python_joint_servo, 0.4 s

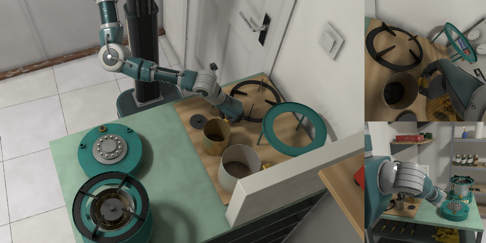R joints 52 13 -63 74 57 -57 -9, 590 108 54, -1 1 -100, 53 85 0, 25, tips 15 25 124, 24 64 125, 6 66 125, -10 41 57, -21 40 52. Torso joints 804. Base. Camera 1228 -382 1212, -50 23 -84, 38 92 3
arm.servo_j([0.911, 0.231, -1.103, 1.285, 0.987, -0.987, -0.164])
arm.gripper.move(0.025)
arm.move_thumb(0.015, 0.025, 0.124)
arm.move_index(0.024, 0.064, 0.125)
arm.move_middle(0.006, 0.066, 0.125)
arm.move_ring(-0.010, 0.041, 0.057)
arm.move_little(-0.021, 0.040, 0.052)
torso.move(0.804)
base.move(0.000, 0.000, 0.000)

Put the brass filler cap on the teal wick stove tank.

arm.servo_j([1.042, 0.312, -1.050, 1.344, 1.322, -1.189, -0.533])
arm.gripper.move(0.010)
arm.move_thumb(0.017, 0.043, 0.119)
arm.move_index(0.023, 0.055, 0.123)
arm.move_middle(0.006, 0.058, 0.122)
arm.move_ring(-0.010, 0.042, 0.057)
